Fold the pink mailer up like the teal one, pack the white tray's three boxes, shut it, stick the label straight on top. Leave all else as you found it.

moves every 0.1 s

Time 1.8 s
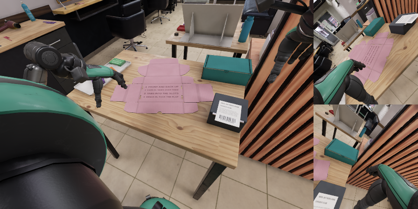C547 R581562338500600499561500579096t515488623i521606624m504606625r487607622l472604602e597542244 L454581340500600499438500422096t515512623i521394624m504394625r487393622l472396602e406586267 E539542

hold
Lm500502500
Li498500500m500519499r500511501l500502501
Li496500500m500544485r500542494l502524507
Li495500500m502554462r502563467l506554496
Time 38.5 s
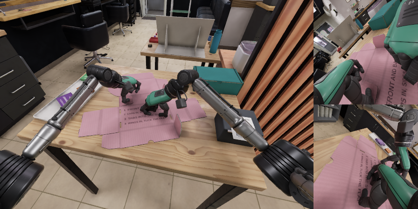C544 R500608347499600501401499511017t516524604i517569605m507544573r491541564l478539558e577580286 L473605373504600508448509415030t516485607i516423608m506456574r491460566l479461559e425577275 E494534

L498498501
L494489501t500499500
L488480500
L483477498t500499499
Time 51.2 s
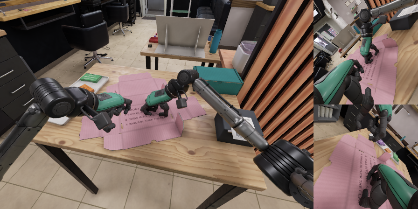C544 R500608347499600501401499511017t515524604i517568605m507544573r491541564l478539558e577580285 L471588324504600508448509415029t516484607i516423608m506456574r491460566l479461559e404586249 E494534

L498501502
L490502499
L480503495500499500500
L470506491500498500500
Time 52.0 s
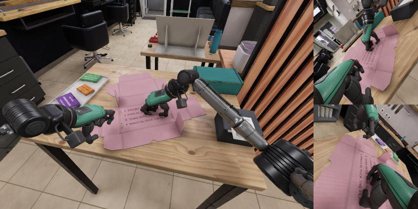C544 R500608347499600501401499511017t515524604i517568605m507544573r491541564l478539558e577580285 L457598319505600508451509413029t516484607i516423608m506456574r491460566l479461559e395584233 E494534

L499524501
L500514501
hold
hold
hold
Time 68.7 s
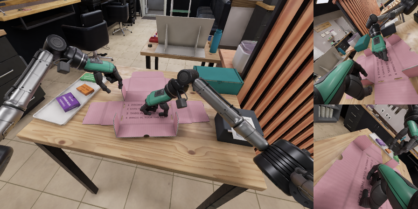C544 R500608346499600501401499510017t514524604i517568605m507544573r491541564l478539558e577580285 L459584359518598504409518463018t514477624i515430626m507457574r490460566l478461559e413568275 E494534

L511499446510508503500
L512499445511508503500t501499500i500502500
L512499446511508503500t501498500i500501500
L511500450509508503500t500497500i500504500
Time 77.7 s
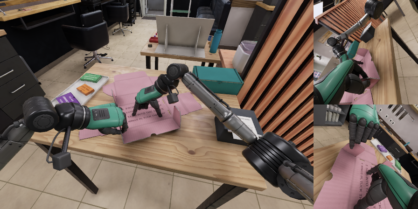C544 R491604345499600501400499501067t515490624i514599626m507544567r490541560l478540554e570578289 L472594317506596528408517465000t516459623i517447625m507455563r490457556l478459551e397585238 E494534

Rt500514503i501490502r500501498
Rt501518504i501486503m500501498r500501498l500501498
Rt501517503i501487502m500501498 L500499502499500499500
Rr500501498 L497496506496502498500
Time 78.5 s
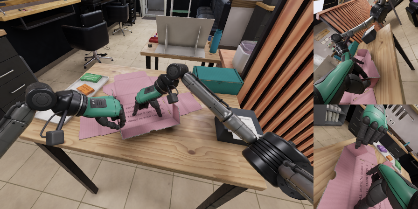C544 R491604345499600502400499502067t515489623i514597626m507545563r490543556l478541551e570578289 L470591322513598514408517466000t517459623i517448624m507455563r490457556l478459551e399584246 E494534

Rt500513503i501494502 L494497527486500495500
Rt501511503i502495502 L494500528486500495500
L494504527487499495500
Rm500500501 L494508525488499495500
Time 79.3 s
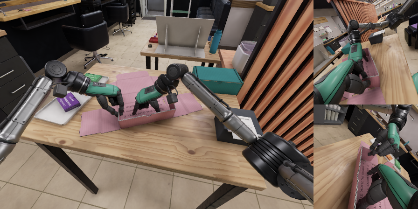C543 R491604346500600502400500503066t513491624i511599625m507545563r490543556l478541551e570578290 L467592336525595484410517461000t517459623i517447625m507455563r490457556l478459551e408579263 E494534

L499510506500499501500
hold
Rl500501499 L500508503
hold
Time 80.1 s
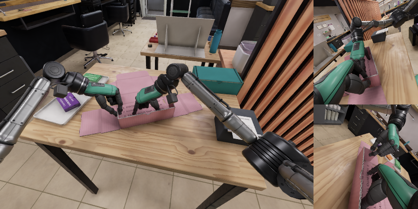C544 R491604346500600502400500502066t513491624i511599625m507545563r490543556l478542551e570578290 L465593337526595485412517455000t517459623i517447625m507455563r490457556l478459551e408580262 E494534

L496509510
L497508509
L498506505501499501500
L501500498503499502500
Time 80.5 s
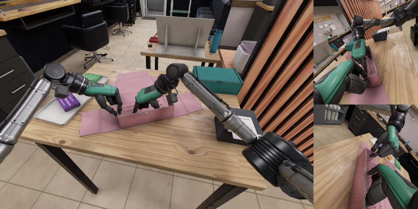C544 R491604346500600502400500502066t514491624i511599625m507545563r490543556l478542551e570578290 L465593338526596486412517455000t517459623i517447625m507455563r490457556l478459551e408580262 E494534

L503495491506499503500
L504494486510499505500
Rt501513503i503491503 L505494483512499506500t501478490i504523488
L506496483512500506500t501492497i501508497
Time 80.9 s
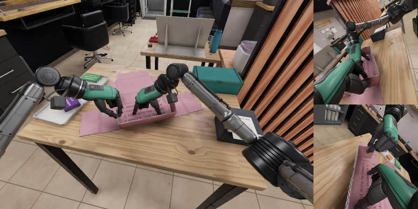C544 R491604346500600502400500502066t514491624i511599625m507545563r490543556l478542551e570578290 L467590331519598500412517457000t516459623i517447625m507455563r490457556l478459551e404581256 E494534

L505498486510500505500t501500500i500499500
Rt502514503i504490503 L503500491507500503500t501501500i500499500
L502500496t501499500i500501500
Rt501514503 L501496500t500499499i500500499
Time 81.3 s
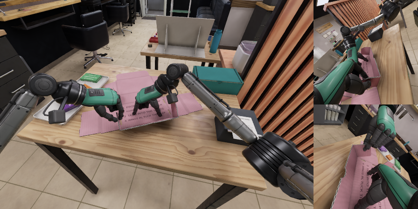C544 R491604346499600502400499502066t514491624i511599625m507545563r490543556l478542551e570578289 L468590328516598508411518458000t517462624i517445625m507455563r490457556l478459551e401582251 E494534

L500490503t500501499i500498499
Rt501516503i503488503 L498483509t500509500i499490500m500500502r500501502l500501502
Rt501517503 L496479517499500500500t499516500i499484500m500502507r500502506l501502505
Ri503487503 L491486531498500500500t499513501i499488501m500501504r500501504l500501504
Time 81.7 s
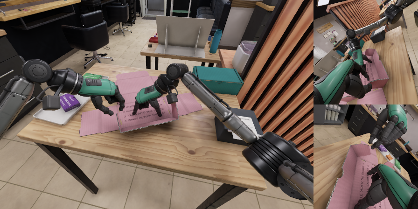C544 R491604346500600502400500502066t514491624i511599625m507545563r490543556l478542551e570578290 L467582332516598508411518458014t516473624i516433625m507456567r490459560l478460555e401580255 E494534

Rt502516503i504488503 L488495544497500499500t499506501m500501506r500503504
Rt502514503i504490503 L486501551496500498500m500500506r500502504l500500502
Rt502513503i504491503 L485502552496500498500t499500500i499500500
L485502552497500499500
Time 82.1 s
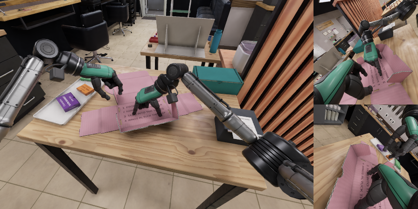C544 R491604346499600502400499502066t514491624i512599625m507545563r490543556l478542551e570578289 L460581351519598502411518457018t515476625i515430625m507456573r490461564l478460557e408573268 E494534

Rt501512502i503492502 L485502552497499499500r500499502l501500502
L485503550497499499500m500500501
L487505545
Rt501510502i503493502 L491511531499500500500l500500501
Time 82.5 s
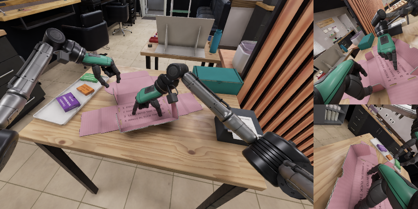C544 R491604346500600502400500502067t514491624i511600625m507545563r490543556l478542551e570578289 L455581370521598498412518457018t515476624i515430625m507456574r490460566l479460559e418560282 E494534

Rt501508502i503495502m500500501r500500501l501499501 L495517516l500501501
Rt501506502i503496502m500499503r500499502l501499502 L498515507
Ri503497501m500499504r500499503l501498503
Rt501505501m500499504r500499504l501499503
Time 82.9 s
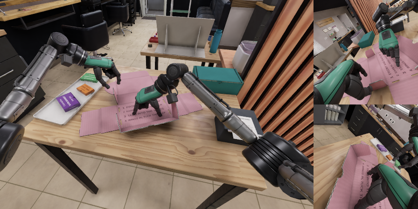C544 R491604346499600502400499502066t514490624i511599625m507544566r490542559l478540553e570578289 L454585372520598498412518456018t515476624i515430625m507456574r490460566l478461560e421558284 E494534

Rt501509502i503495502
Rt501515503i503490503m499500500r499500500
Rm500501498r500501498l500501498
Rt501513503i503491502m500500497r500501497
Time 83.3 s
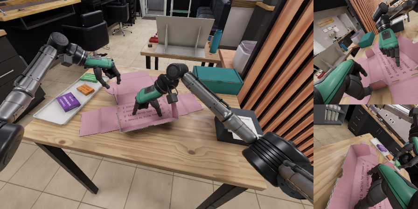C544 R491604346500600502400500502066t514491624i511599625m506544566r490542559l478541553e570578289 L454585372520598499412518456018t515476624i515430625m507456574r490460566l478461560e421558284 E494534

Rt501512502i503492502m500500497
Rt501511502i503493502m500501498r500501498l500500498 L500503503
Rt501509502i503494502m500501499l500500499
Rt502507502i504495502m500500501r500500501l500500501 L500503504
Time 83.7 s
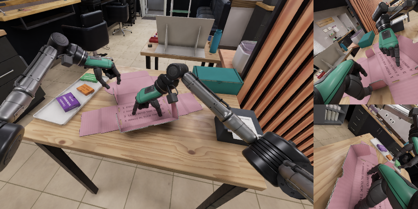C544 R491604346500600502400500502067t514491624i511600625m506545564r490543557l478541551e570578290 L454585372520598498412518456018t515476624i515430625m507456574r490460566l478461560e421558284 E494534

Rt502506502i504497502m500499503r500499502
Rt501505501m500499504r500499503l501499503
Rt501507502i503496502
Rt501511502i503493502m500501500l501500500 L500506502t500498500i500502500
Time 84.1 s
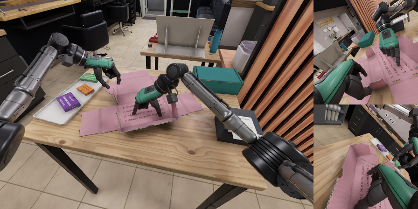C544 R491604346499600502400499502066t514491624i512600625m506544568r490542560l479540554e570578289 L454586372520598499412518456018t515476624i515430625m507456574r490460566l478461560e421558284 E494534

Rm500501498r500500498 L500514502t501490498i502510498m500500498r500500499l501499499
Ri503492502m500500497l500501498 L500522502t500495500i500505500m499500500r500500501l501500500
Rt501510502i503493502m500500498r500501498 L501524502t500494499i500505499r500499500
Rt501508502i503495502 L500522502t501488497i501512497m500500498r500500498l500500498
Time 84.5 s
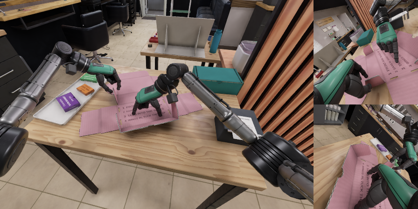C544 R491604346500600502400499502067t514491624i512600625m506544565r490542558l478541552e570578289 L454593372520598498412518456007t515468623i516437624m506457574r490460566l479461559e422560284 E494534

Rt501506502i503496502m500500501r500500501l500499501 L500518503t500499501i500502501m500500501r500501500l499500500
Ri503497501m500499503r500499502l500499502 L500514503t499501502i499499502r500500501l500500501
Rm500499504r500499503l501499502 L500510502t499502502i499499502
Rt501510502i503494502m500500502r500499501 L500506502t500496500i501504500
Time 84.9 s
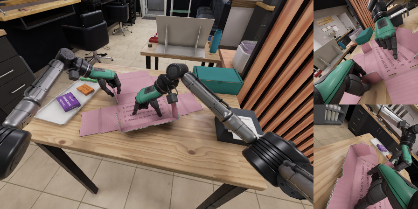C544 R491604346499600502400499502066t514490624i512599625m506544568r490541560l479540554e570578289 L454598372520598498412518456003t515466625i516441626m506457574r490460566l479461560e423562283 E494534

Rt501515503i503490503m500501499r499500499l500501499 Lt500494500i501506500
R503521499t501516503i503488503m500500497r499501497l500501498 Lt500494500i501506500
Rt501515503i503489503m500500497 Lt500495500i500505500
Rt501514503i503490503m500500497r500501498l500501498 Lt501495498i501506498m500500499r500500499l500500499
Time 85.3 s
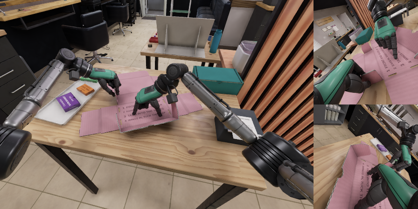C544 R491604346500600502400500502066t514490624i512599625m506544565r490542558l478541552e570578290 L454598372520598499412518456000t515461625i516446626m506457574r490460566l479461560e423562283 E494534

Rt501513503i503491502m500501498r500501498 Lt502483493i503517492m500500497r500500497l500500498
Rt501512503i503492502m500501498 Lt504471485i506528484l501500497
Lt504467482i506531481m500500497r500500497
Li507531482m500500497r500500497l501499497
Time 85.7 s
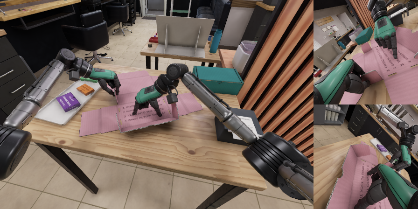C544 R491604346499600502400499502067t514490624i512598625m506545563r490543556l478542551e570578289 L454598372520598498412518456000t515459624i517448625m506456571r490460563l479461557e423562283 E494534

Rt501516503i503489502 Lm500500497r500500497
Ri503490502 Lm500500497r500500497l500500498
Lt505469483i507531481m500500497r500500497l500500498
Ri503490502
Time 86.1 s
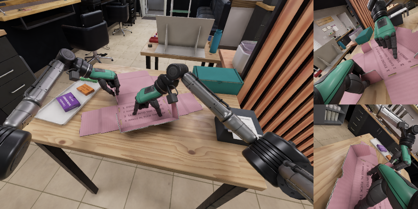C544 R491604346499600502400499502067t514490623i512597626m506545563r490543556l478542551e570578289 L454598372520598498412518456000t515459623i517448625m506456567r490460559l479460554e423562283 E494534

Rt501515503i503492502 L500499501503500502500m500500497r500499497l500499498
Rt501514503i503493502 L502495497509501505500
Rt501513503i503494502 L503493494513501506500
Rt501512503i503495502 L503493493512501505500m500499498r499499499l500499499
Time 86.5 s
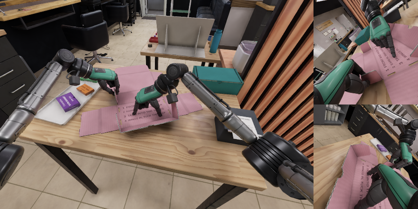C544 R491604345499600502400499502067t514490624i512598626m506545563r490543556l478542551e570578289 L455596370514598512410517460000t515459623i517448625m506456565r490459557l478459552e418568278 E494534

Rt501511503 L503494494510501504500
Rm500500501 L503494495509501504500e487507487
Rt501512503i502492502 L503494495509502504500r500498499
Rt501514503i502490502 L503494493510502504500
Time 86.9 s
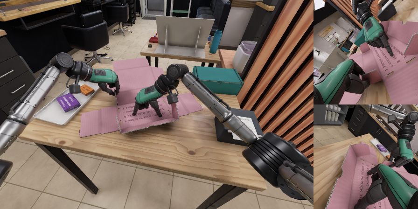C544 R491604345499600502400499502066t514491624i513598626m506545563r490543556l478542551e570578289 L456595368508597525408517464000t515459624i517448625m506455563r490457556l478458551e413572272 E494534

L503495493510501504500
Rt501515503m500500499 L503495493510501504500
Rt501517503i502490502 L505495491511501504500
Rt501523504i502484503 L506496487513500506500
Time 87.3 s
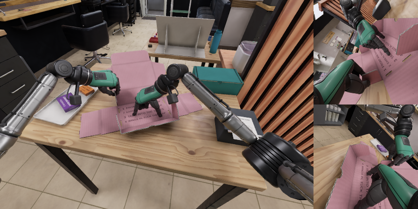C544 R491604345499600502400499502067t514489623i513597626m506545563r490543556l478542551e570578289 L457593364502591540407516467000t515459624i517448625m506455563r490457556l478458551e409576265 E494534

Rt501520504i502487503 L508497484514499506500
Rt501518503i502489502 L509500483513498506500
Rt501516503i501491502 L510502484512497505500
Rt501515503i501492501 L510505485511497505500
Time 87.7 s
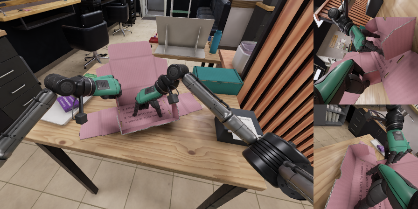C544 R491604345498600502400498501067t514489623i515596626m506545563r490543556l478542551e570578289 L459592358492581558407514467000t515459624i517448625m506455563r490457556l478458551e404581256 E494534

Rt501515503i500493501 L510507487509497504500
Rt501513503i500495501 L509509488507497504500
Rt501512503i500496501 L508509490505498503500
Ri500497501m500500501 L507509492503500502500
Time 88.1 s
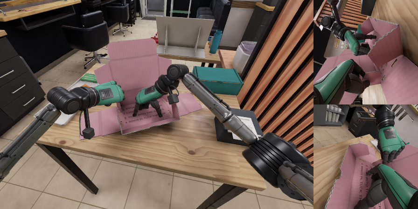C543 R491604345498600502400498501067t514489623i515597626m506545563r490543556l478542551e570578289 L461593354485573567408514464000t514459623i517448625m506455563r490457556l478458551e403585249 E494534

Rt501511503r500500501 L505509496
Rm500500502l501499501
Rt501512503i500495501 L503507500
Rt501515503i500492502
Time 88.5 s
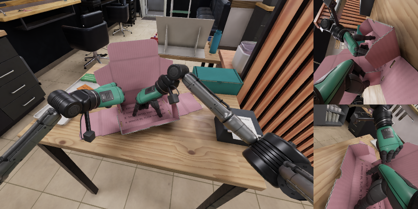C543 R491604345498600502400498501067t514490624i515598626m506545565r490543557l478541552e570578289 L462594354485572568407514465000t514459623i517448625m506455563r490457556l478458551e402585248 E494534

Rt501520503i501486502m500500499
Ri501485502r500500499l500501499
Rt501521504
Rt501517504i500491502m500500499 L502507499497499500500
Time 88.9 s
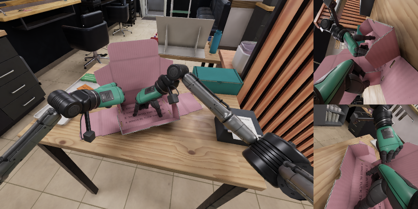C543 R491604345498600502400498501066t514489623i515595627m506545564r490543557l478542551e570578289 L462594354485572568407514465000t514459623i517448625m506455563r490457556l478458551e402585248 E494534

Rt501515503i500494501 L501507498496497499500
Rt501514503i500495501 L501507497497497499500t507469483
Rt501520504i500488502 L502508497
Rt502525504i501483502 L503508497498500501500
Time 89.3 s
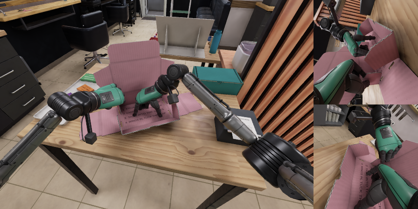C543 R491604345498600502400498501066t514489623i515596626m506545563r490543557l478542551e570578289 L462594352483572567409514462000t514458623i516447625m506455563r490457556l478458551e403586247 E494534

Rt501521504i500487502
Rt501519504i500490502
Rt501517503i500492501
Rt501516503i500493501
Rt501522504i500486502
Rt501520504i500488502 Lt508469484
R503521501t501516503i500493501
R503518501t501515503i500494501
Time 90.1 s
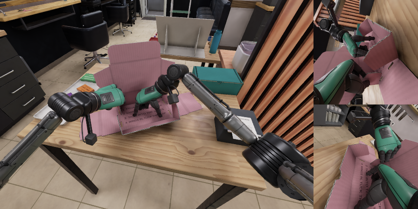C543 R491604345498600501400498501066t514489623i515595627m506545563r490543557l478542551e570578289 L462594352482572567408513462000t514458623i516447625m506455563r490457556l478458551e403586246 E494534

R503517500498501498500 L502507501498501500500
R504517499499504498500t501514503i500495501r500501499 L502507502498503500500
R505517498499506498500t502513503i501496501 L504507503497505499500
R506517497499507498500t503511503i500497501 L505507504497507500500
